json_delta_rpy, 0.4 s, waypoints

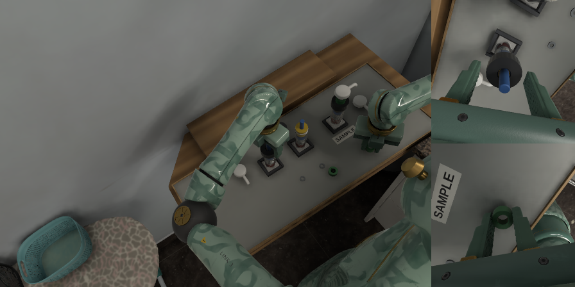R 343 -207 45, -1 0 -100, -77 -64 1, 25. L 473 49 146, 0 0 -100, -97 -23 0, 58. Base. Camera 112 248 978, 48 -9 -87, -50 -84 -19

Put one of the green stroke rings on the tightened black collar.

{"right": {"position": {"x": 31.4, "y": 64.4, "z": 51.5}, "grip": 0.19}, "left": {"position": {"x": 1.5, "y": 34.0, "z": 57.4}, "rotation": {"roll": 0.1, "pitch": -0.1, "yaw": 8.0}}}
